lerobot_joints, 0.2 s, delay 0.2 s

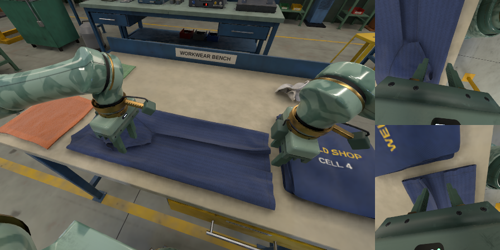R joints 116 37 -104 118 -117 95 -41, 458 -132 918, 9 0 -100, -99 -4 -9, 45. L joints 79 66 -62 136 137 -129 26, 364 269 914, -5 1 -100, -100 -3 5, 45. Torso joints 238. Base. Head 19 49. Camera 184 26 1269, 63 21 -75, 32 -95 0
{"right_j1.pos": 116.2, "right_j2.pos": 36.7, "right_j3.pos": -104.0, "right_j4.pos": 118.0, "right_j5.pos": -116.6, "right_j6.pos": 94.7, "right_j7.pos": -40.6, "right_grip.pos": 41, "left_j1.pos": 78.6, "left_j2.pos": 66.1, "left_j3.pos": -61.9, "left_j4.pos": 136.1, "left_j5.pos": 136.6, "left_j6.pos": -128.7, "left_j7.pos": 25.7, "left_grip.pos": 41, "t1.pos": 237.9, "forward.pos": 0.0, "left.pos": 0.0, "turn_left.pos": 0.0, "pan.pos": 18.8, "tilt.pos": 48.7}

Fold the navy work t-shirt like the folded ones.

{"right_j1.pos": 115.4, "right_j2.pos": 31.8, "right_j3.pos": -102.9, "right_j4.pos": 116.4, "right_j5.pos": -116.5, "right_j6.pos": 95.0, "right_j7.pos": -37.7, "right_grip.pos": 41, "left_j1.pos": 78.6, "left_j2.pos": 66.0, "left_j3.pos": -61.9, "left_j4.pos": 136.0, "left_j5.pos": 136.6, "left_j6.pos": -128.7, "left_j7.pos": 25.7, "left_grip.pos": 41, "t1.pos": 237.8, "forward.pos": 3.9, "left.pos": -26.7, "turn_left.pos": -0.2, "pan.pos": 18.8, "tilt.pos": 48.6}
